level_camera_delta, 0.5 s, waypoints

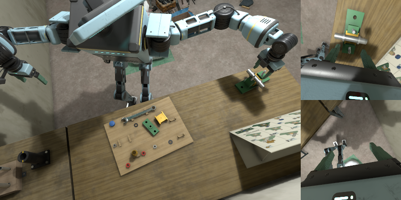R -648 725 461, 0 100 0, -99 0 16, 110. L 527 839 532, 0 100 -1, 41 -1 -91, 64. Base. Camera 973, -7 91 42, 100 8 0

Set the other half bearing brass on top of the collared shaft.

R500500500 L333504403500554499500 B500500500
